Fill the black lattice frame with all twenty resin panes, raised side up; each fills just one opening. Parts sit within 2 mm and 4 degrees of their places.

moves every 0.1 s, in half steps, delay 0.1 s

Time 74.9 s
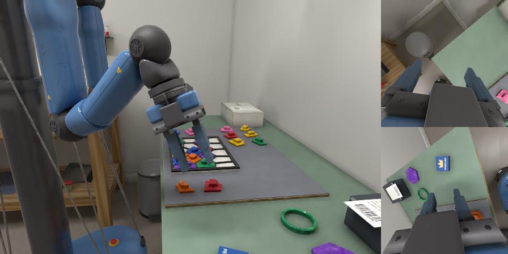C517 R503551349537590478409540512039e425544396 L467551573528590533573502431094e407544504

B500498432
L500500500 B500498438
B499499447
B500499459
B500499472
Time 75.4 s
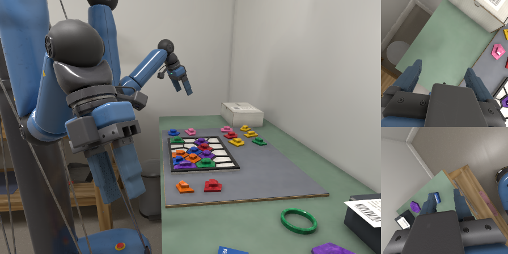C517 R475551325531590470415540534039e411544389 L495551550536590525554502416094e421544498

B500500486
hold
hold
hold
hold
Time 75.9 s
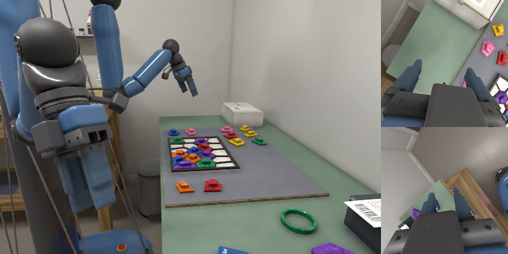C517 R469551321529590468417540538039e408544388 L500551545537590523549502413094e423544497

hold
L510502497498500502460
L523504493495502505460
L543510487491502509460
L562516480487502512500
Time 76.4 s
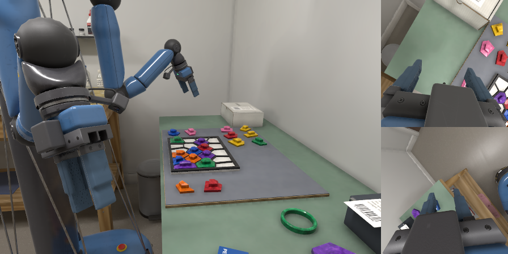C517 R468551321529590468417540538039e408544388 L503551544536591521548502413094e426544498

L582526466484504518466
L597536454483506522500
L598546446485504524500
L589556441487504524500
L579568440491504521500
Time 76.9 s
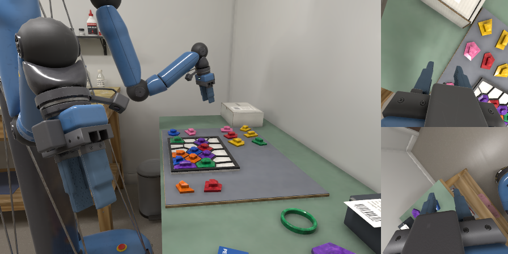C517 R469551321529590468417540538039e408544389 L525560534519598507546498411046e448540505

L570574443492502519500
L552570451494502515500
L538558463495502511500
L523540477
L512524486498500502500
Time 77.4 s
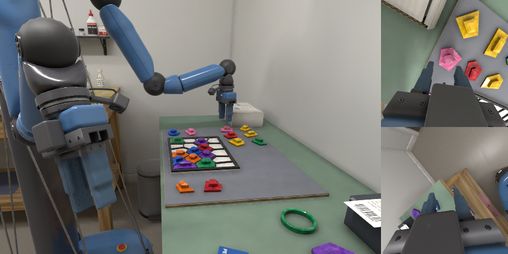C517 R469551321529590468417540538039e408544388 L542578519501600501544500410046e464533504

L505510493
L502502498
hold
hold
L500512502
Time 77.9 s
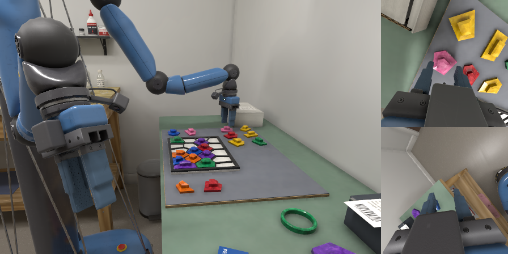C517 R469551321529590468417540538039e408544388 L544581518500600500544500410046e466532504

L500524504502502500500
L500526504
L500520502500500500460
L500510500500500500460
L498502500500500500460
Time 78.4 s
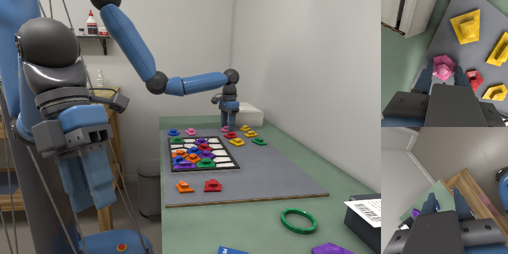C517 R469551321529590468417540538039e408544388 L544587518500600500543500410046e466533504

hold
L500498500
L500498500500500500468
L500498500
L500490500
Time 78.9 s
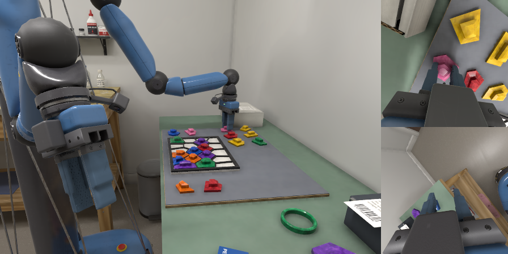C517 R469551321529590468417540538039e408544388 L544587518500600500543500410029e466533504

L500478498
L497468492500494500500
L494464483500484500500
L488470469500470500500
L482480454500456500500
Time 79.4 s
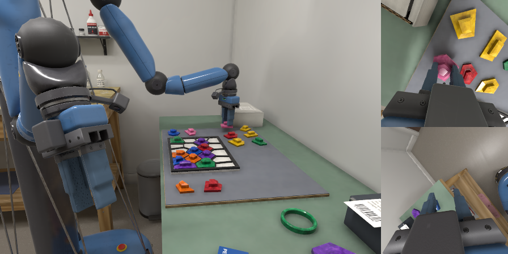C517 R469551321529590468417540538039e408544388 L543580515500600500551500414029e466533503

L476490434500438500500
L472498421500424500500
L472500417500420500500
L469500415498418498500
L469500415498418498500
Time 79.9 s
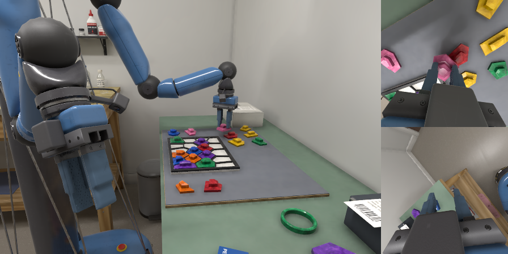C517 R469551321529590468417540538039e408544388 L537578496500600501593500462029e459536497

L470498417500418500500
L470498417500418500500
L470500417498420500500
L473500429498430500500
L481500446498446500500
